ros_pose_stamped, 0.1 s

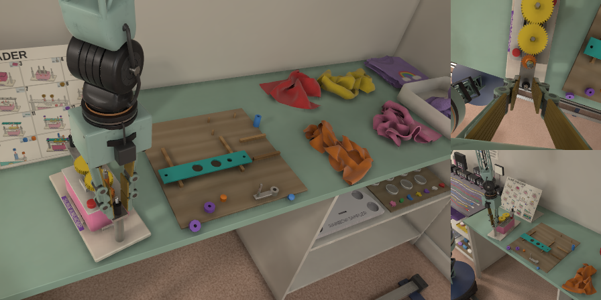R 495 19 145, 0 0 -100, 87 -49 0, 29. Base. Camera 78 -310 780, 72 20 -66, 39 -91 14
pose: {position: {x: 0.4949, y: 0.0193, z: 0.1454}, orientation: {x: -0.863, y: -0.505, z: -0.002, w: 0.000}}
gripper: {position: 0.0288}
base: {forward: 0.0000, left: 0.0000, turn_left: 0.000}

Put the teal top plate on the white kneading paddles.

pose: {position: {x: 0.4949, y: 0.0193, z: 0.1544}, orientation: {x: -0.863, y: -0.504, z: -0.002, w: 0.000}}
base: {forward: 0.0000, left: 0.0001, turn_left: 0.000}
